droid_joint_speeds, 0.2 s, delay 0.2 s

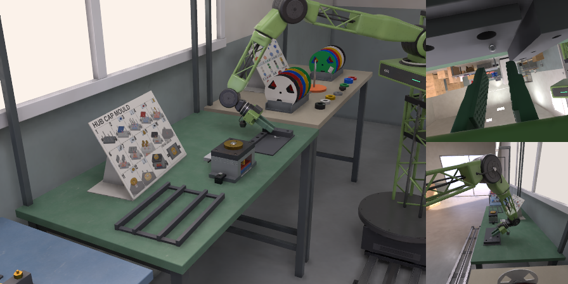R joints 7 71 80 27 82 15, 830 19 44, -65 53 -55, -63 -78 0, 26. Torso joints 816. Base. Camera 1748 1817 788, -31 -88 -37, -94 34 -2

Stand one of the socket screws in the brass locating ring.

[-0.03, 0.05, 0.05, 0.00, -0.09, -0.05, 0.84, 0.001, 0.000, 0.000, 0.00]
